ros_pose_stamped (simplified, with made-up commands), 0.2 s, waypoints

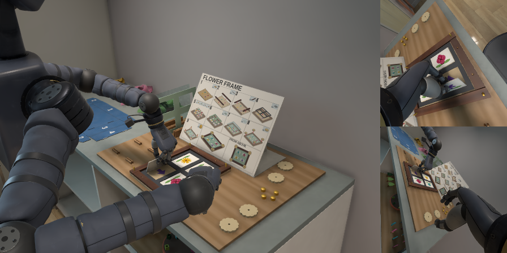R 292 -431 206, 37 17 -91, 61 69 38, 48, tips 15 15 125, 23 78 126, 6 78 125, -10 40 66, -21 39 60. L 444 -28 72, 1 34 -94, -10 94 34, 1, tips 14 -35 125, 23 -49 125, 7 -53 125, -10 -43 56, -22 -42 51. Base. Camera -170 -944 748, 58 69 -44, 75 -66 -5
right_pose: {position: {x: 0.2924, y: -0.4306, z: 0.2062}, orientation: {x: 0.361, y: 0.909, z: 0.150, w: 0.146}}
right_gripper: {position: 0.0484}
right_thumb: {thumb_x: 0.0152, thumb_y: 0.0148, thumb_z: 0.1247}
right_index: {index_x: 0.0234, index_y: 0.0779, index_z: 0.1257}
right_middle: {middle_x: 0.0064, middle_y: 0.0785, middle_z: 0.1254}
right_ring: {ring_x: -0.0099, ring_y: 0.0404, ring_z: 0.0658}
right_little: {little_x: -0.0214, little_y: 0.0387, little_z: 0.0597}
left_pose: {position: {x: 0.4440, y: -0.0279, z: 0.0724}, orientation: {x: -0.047, y: 0.984, z: 0.171, w: 0.015}}
left_gripper: {position: 0.0013}
left_thumb: {thumb_x: 0.0142, thumb_y: -0.0348, thumb_z: 0.1248}
left_index: {index_x: 0.0231, index_y: -0.0489, index_z: 0.1252}
left_middle: {middle_x: 0.0066, middle_y: -0.0534, middle_z: 0.1252}
left_ring: {ring_x: -0.0099, ring_y: -0.0430, ring_z: 0.0560}
left_little: {little_x: -0.0219, little_y: -0.0416, little_z: 0.0509}
base: {forward: 0.0000, left: 0.0000, turn_left: 0.000}

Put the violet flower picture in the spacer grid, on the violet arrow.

right_thumb: {thumb_x: 0.0148, thumb_y: 0.0144, thumb_z: 0.1247}
right_index: {index_x: 0.0234, index_y: 0.0781, index_z: 0.1257}
right_middle: {middle_x: 0.0064, middle_y: 0.0779, middle_z: 0.1254}
right_ring: {ring_x: -0.0099, ring_y: 0.0404, ring_z: 0.0656}
right_little: {little_x: -0.0211, little_y: 0.0386, little_z: 0.0598}
left_pose: {position: {x: 0.4430, y: -0.0304, z: 0.0715}, orientation: {x: -0.048, y: 0.988, z: 0.148, w: 0.015}}
left_gripper: {position: 0.0028}
left_thumb: {thumb_x: 0.0146, thumb_y: -0.0349, thumb_z: 0.1245}
left_index: {index_x: 0.0237, index_y: -0.0521, index_z: 0.1261}
left_middle: {middle_x: 0.0066, middle_y: -0.0549, middle_z: 0.1252}
left_ring: {ring_x: -0.0101, ring_y: -0.0424, ring_z: 0.0558}
left_little: {little_x: -0.0216, little_y: -0.0416, little_z: 0.0508}
